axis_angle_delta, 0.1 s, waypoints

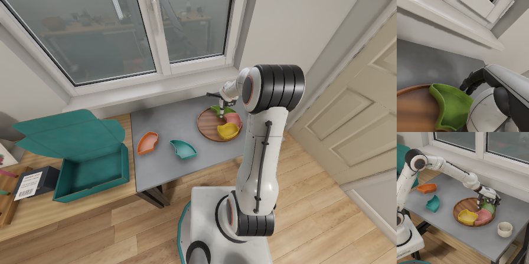R 727 -33 47, 0 0 -100, 95 -32 1, 105, tips 21 2 177, 34 128 178, 9 128 178, -14 60 81, -31 58 74. Base. Camera 16 156 727, 60 -1 -80, -1 -100 0

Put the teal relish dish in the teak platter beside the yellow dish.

position: 0.0 0.0 0.0; rotation: 0.67 0.35 0.65 0.5; gripper: 12.3; thumb: 0.0 -0.8 0.0; index: 0.0 1.1 0.0; middle: 0.0 0.9 0.0; ring: 0.0 -0.3 0.8; little: 0.1 -0.3 0.7
base: 0.0 0.0 0.0
